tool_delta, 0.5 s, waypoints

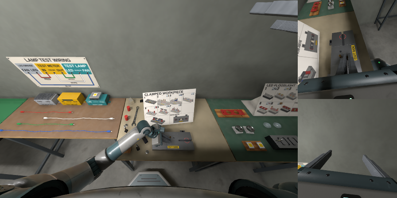R 369 60 391, -27 7 96, 92 32 23, 128. L 142 726 250, 66 75 -1, -1 0 -100, 8. Base. Head 0 48. Camera 792, 0 74 67, 100 0 0

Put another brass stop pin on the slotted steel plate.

R500500500 L494500506500499501492 B500500500 E499500
